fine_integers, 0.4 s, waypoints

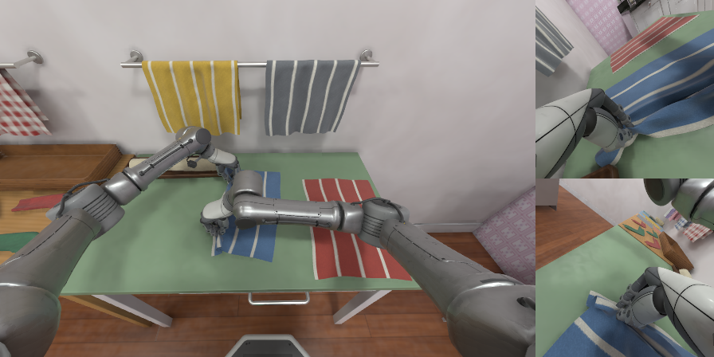R 473 162 826, 0 0 -100, 4 100 0, 0, tips 17 44 135, 25 58 136, 7 58 135, -12 55 132. L 710 156 825, 0 0 -100, -14 99 0, 0, tips 18 -48 132, 27 -60 136, 7 -59 135, -11 -54 131. Base. Head 0 46. Camera 137 2 1426, 69 0 -72, 0 -100 0
47342,16191,82622,-689,-31404,-19,0,1743,4409,13457,2492,5822,13598,674,5797,13542,-1164,5528,13192,71001,15553,82516,-2190,31306,10,0,1831,-4798,13200,2655,-5987,13578,663,-5864,13504,-1102,-5434,13126,0,0,0,-3,7986

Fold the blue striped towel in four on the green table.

47353,16165,82701,-690,-31407,-21,3421,1486,2616,13406,2510,7534,13491,669,7528,13514,-1167,7505,13113,70990,15538,82624,-2193,31291,3,3564,1422,-2509,13458,2430,-7539,13566,656,-7516,13599,-1105,-7555,13131,5,-1,-1,4,7986
